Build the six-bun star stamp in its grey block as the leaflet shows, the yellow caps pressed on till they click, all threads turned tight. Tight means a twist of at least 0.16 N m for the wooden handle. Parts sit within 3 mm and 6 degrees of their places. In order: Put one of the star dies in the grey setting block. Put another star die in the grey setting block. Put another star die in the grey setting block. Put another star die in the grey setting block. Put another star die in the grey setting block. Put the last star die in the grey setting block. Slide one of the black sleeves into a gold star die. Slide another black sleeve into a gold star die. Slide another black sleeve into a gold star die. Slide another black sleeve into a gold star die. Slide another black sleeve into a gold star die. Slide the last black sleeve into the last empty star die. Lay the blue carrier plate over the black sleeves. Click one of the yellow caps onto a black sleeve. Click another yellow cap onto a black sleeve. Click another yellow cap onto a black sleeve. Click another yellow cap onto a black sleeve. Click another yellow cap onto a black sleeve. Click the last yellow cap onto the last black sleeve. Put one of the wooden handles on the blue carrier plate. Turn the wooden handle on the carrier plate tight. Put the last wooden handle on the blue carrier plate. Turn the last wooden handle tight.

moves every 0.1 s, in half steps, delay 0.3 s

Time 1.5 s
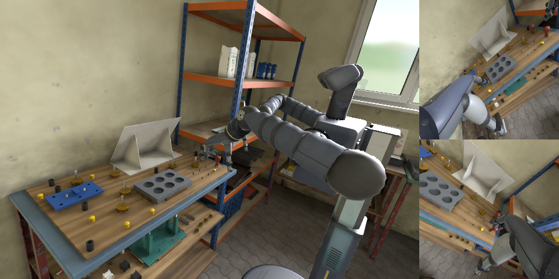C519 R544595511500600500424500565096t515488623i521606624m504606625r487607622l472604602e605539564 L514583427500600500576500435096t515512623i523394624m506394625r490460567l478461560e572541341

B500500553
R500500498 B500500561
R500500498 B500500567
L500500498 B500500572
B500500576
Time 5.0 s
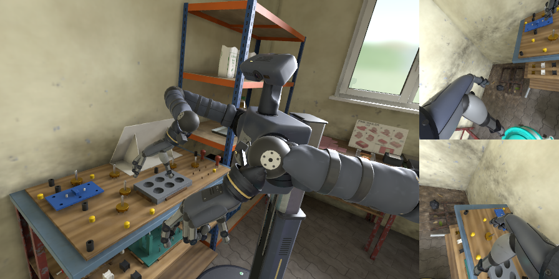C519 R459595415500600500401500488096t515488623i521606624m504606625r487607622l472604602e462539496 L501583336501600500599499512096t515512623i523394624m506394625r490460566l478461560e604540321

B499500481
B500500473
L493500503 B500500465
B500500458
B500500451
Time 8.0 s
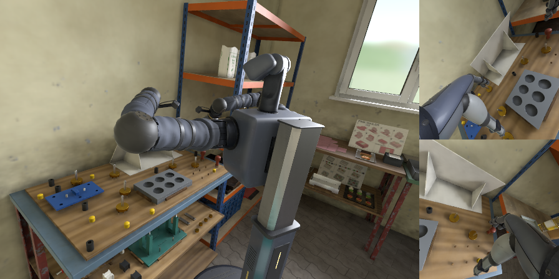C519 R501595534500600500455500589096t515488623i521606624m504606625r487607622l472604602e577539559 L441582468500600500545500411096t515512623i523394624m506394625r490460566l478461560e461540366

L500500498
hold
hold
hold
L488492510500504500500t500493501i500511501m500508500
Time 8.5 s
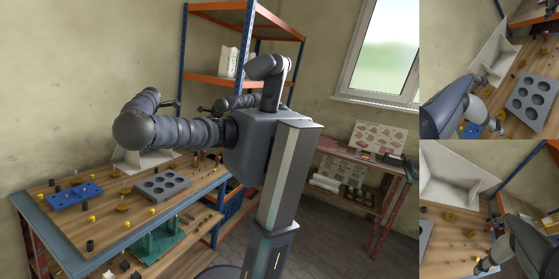C519 R503595535500600500457500590096t515488623i521606624m504606625r487607622l472604602e580539559 L441583470500600500543500410096t515512623i523394624m506394625r490460566l478461560e460540368

L478488525500510500500t500488501i500515501m500512500
L480508552500522500500t500488501i501513500m500512500
L489534575500530500500t500487500i501511500m500512500
L508552586500532500500t500489500i500505500m500511500
L526558585500530500500t500494500i500505500m500505500
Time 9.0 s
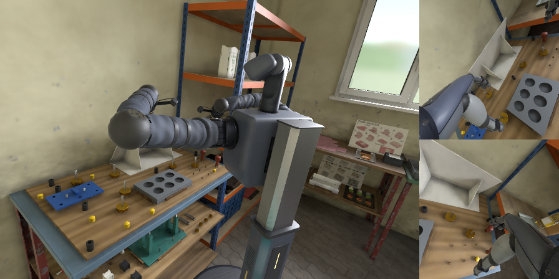C519 R503594535500600500457500590096t515488623i521606624m504606625r487607622l472604602e580539559 L439581474500600500538500407083t515503624i523407625m506403625r490460566l478461560e456541371

L539558580500528500500t500499500i500501500
L543558579502526500500t500495500i500504500m500502500r500500499l500500499
L543560579502526500500t500498500i500501500
L541560579502524502500t500494500i500503500m500503500
L539560578500522502500t500501500i500499500
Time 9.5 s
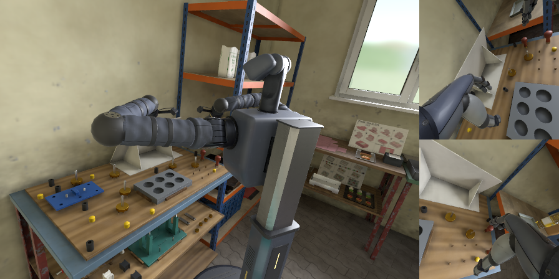C519 R503595535500600500457500590096t515488623i521606624m504606625r487607622l472604602e580539559 L444596496501600499510499401063t515492624i524415625m506413625r490460566l478461560e436549391

L539562578500522500500t500501500r500500501
L535562580502522500500
L531562581502520500500e495556588
L525562580502518500500e502550585
L519560580502516500500
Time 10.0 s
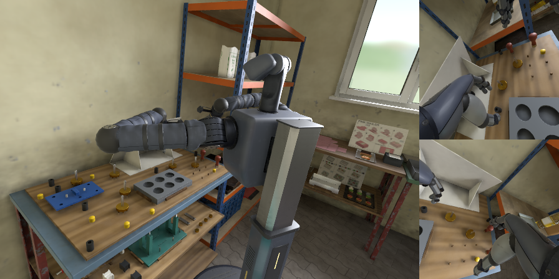C519 R503595535500600500457500590096t515488623i521606624m504606625r487607622l472604602e580539559 L454613518500600499488499401058t515490624i524416625m506416625r490460566l478461559e426567416

L514556569502514500500
L508548554500510502500
L505536535502506502500
L503526521
L501514508
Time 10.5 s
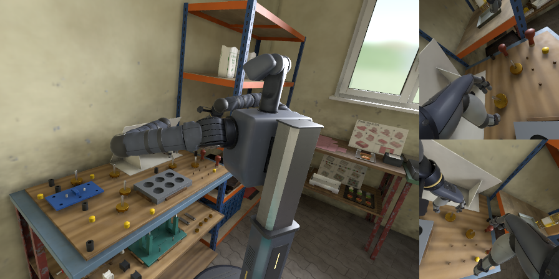C519 R503595535500600500457500590096t515488623i521606624m504606625r487607622l472604602e580539559 L460629539500600499472500404058t515490624i524416625m506417625r490460566l478461559e426581439

L498504502500500500500
hold
hold
hold
hold
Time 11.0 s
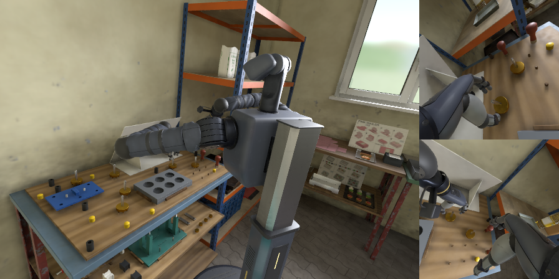C519 R503595535500600500457500590096t515488623i521606624m504606625r487607622l472604602e580539559 L460634543500600500470500404058t515490624i524416625m506417625r490460566l478461559e428585444

L500518500
L500538502
L502550502
L502550502
L500542500
L500532500t500499500
L500522500t500495500i500503500m500503500r500500499
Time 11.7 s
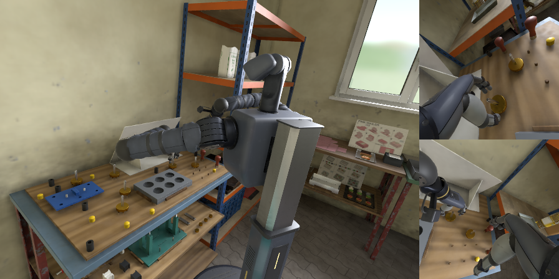C519 R503595535500600500457500590096t515488623i521606624m504606625r487607622l472604602e580539559 L460641543500600500470500404058t515490624i524416625m506417625r490460566l478461559e429588445

L500514500t500497500
L500506500t500495500i500505500m500505500
Lt500496500i500505500m501505500
Lt500496500i500505500m501505500
Lt500496500i500505500m500505500
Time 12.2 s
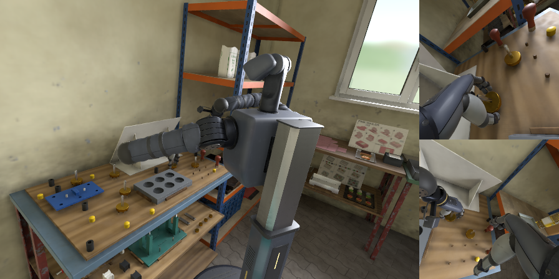C519 R503595535500600500457500590096t515488623i521606624m504606625r487607622l472604602e580539559 L460648543500600500470500404055t515487624i524418625m506418625r490460566l478461559e430591445

Lt500501500i500502500m500500499
Lt500494499i500503500m500503499
Lt501486498i499506499m500507498r500500497l501499498
Lt501481497i499509499m500510498
Lr500500497l501499497
Lt501481496i499510498m500511497r500500497
R502498500 L500496500l500500498
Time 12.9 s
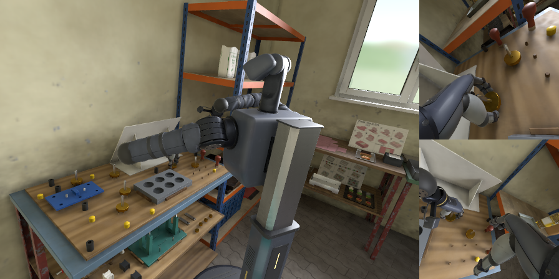C519 R503595535500600500457500590096t515488623i521606624m504606625r487607622l472604602e580539559 L460649543500600500471500404044t515483624i524424626m506423625r490460565l479461559e430591445

R512484504 L500480500m500510498r500500497l500500498
R525468508500502500500 L500462498l500500498
R554462516500504500500 L504450486502500500500r500499497l500499498
R581464524500504500500 L513448468502504500500
R596470532500504500500 L521452438500508500500r500499498l500499498
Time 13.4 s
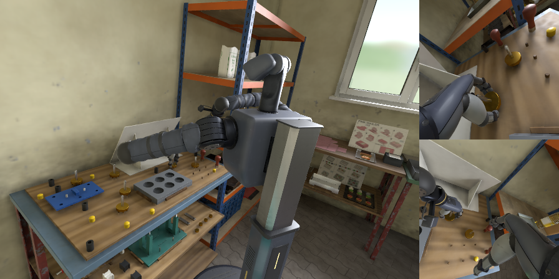C519 R504592535500600500457500590096t515488623i521606624m504606625r487607622l472604602e581538559 L460647543500600500471500404043t515482624i524425625m507424625r490460560l479460555e430590445

R600476535500506500500 L531462416500512498500
R600480537 L535480402498516498500r499499498l500499498e487456423
R598484537500504498500 L537492398498518500500
R597488541 L537502398500520500500
R599492543500502500500 L537508400500520498500
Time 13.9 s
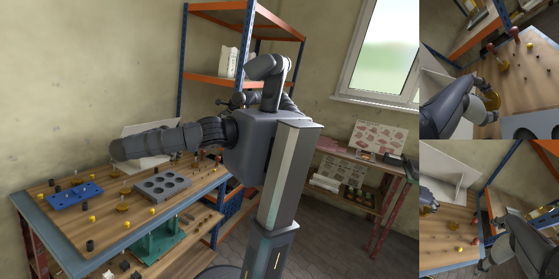C519 R527584544499600500461500592096t515488623i521606624m504606625r487607622l472604602e603535562 L465635529500600501464501407043t515482624i524425625m507424625r491459557l478459552e427583434

R599494545500502500500 L531510414498518498500
R598494547 L523510429498516500500
R596498550 L513514449498512500500
R594502550500498498500 L508516471
R594506548500496498500 L504510486500502500500
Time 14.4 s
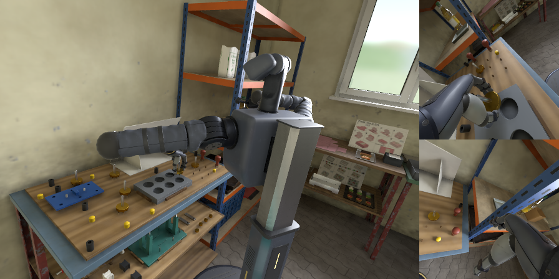C519 R554581555499600500463499593096t515488623i521606624m504606625r487607622l472604602e637540558 L474636503500600501449501414043t515482624i524425625m507424625r490458556l478458551e427571414

R596508546500496500500 L501502496500502500500
R599514541500496500500
R600518537500494500500
R601524531500494500500
R599528525500494500500
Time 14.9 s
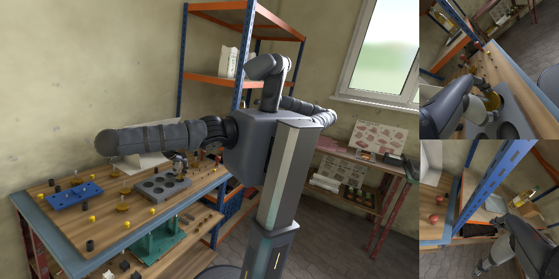C519 R580583569500600500461500592096t515488623i521606624m504606625r487607622l472604602e667550540 L475639497500600500445501417043t515482624i524425625m507424625r490458556l478458551e428568409

R598534518500494498500
R595538514500494498500e533526412
R581538512500494500500e523526429
R562538507
R538534504502498500500
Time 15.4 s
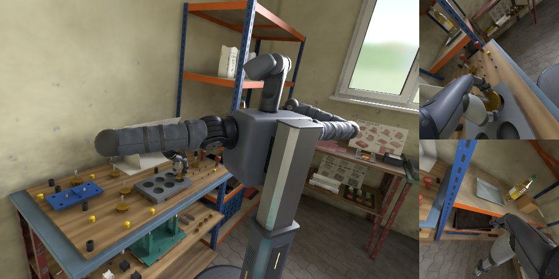C519 R607591576500600500455500589096t515488623i521606624m504606625r487607622l472604602e684558515 L475639497500600500445500417043t515482624i524425625m507424625r490458556l478458551e428568409

R520528501 L500500500
R508516501
hold
hold
hold
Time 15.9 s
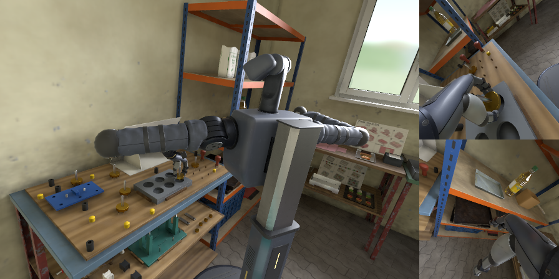C519 R619599577500600500453500588096t515488623i521606624m504606625r487607622l472604602e688562501 L475639497500600500445500417043t515482624i524425625m507424625r490458556l478458551e428568409

L502500500
L502502498
L502506498
L502508498
L502508500
L500508500t503481496r500499500
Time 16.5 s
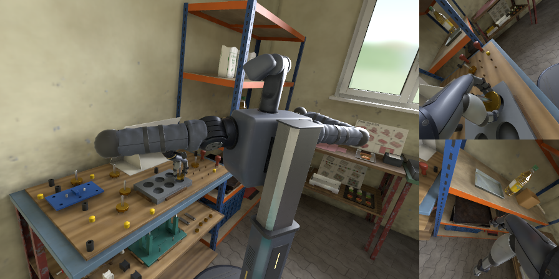C519 R619600578500600500453500588096t515488623i521606624m504606625r487607622l472604602e688562500 L476640497500600500445500417043t515482624i524425625m507424625r490458556l478458551e428568410

L500510500
L500510500
L500510498
L502510498
L500500500t501490499i499505500m500505499
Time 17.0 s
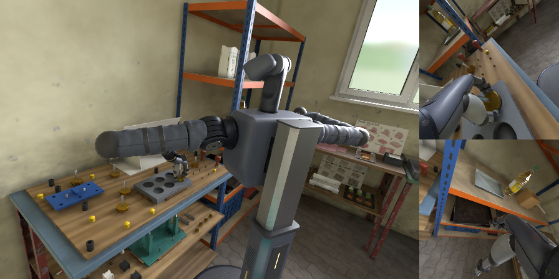C519 R619600578500600500453500588096t515488623i521606624m504606625r487607622l472604602e688562501 L476642497500600500445500417043t516482624i524425625m507424625r490457556l478458551e428570410

Lt500499500i500499500m500499500
Lt500501500i500498500m500498500
Lt500502500i500497500m500497500
Lt500503500i500497500m500497500
Lm500497500
